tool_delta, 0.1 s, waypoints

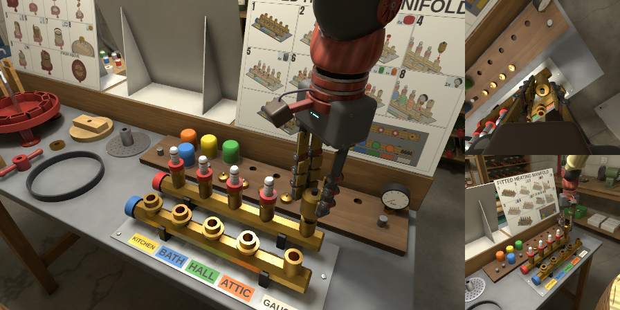R 123 334 335, 0 100 0, 42 0 -91, 34. Base. Camera 1322, -1 60 80, 100 2 0

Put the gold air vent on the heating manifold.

R499499500500500533488 B500500500
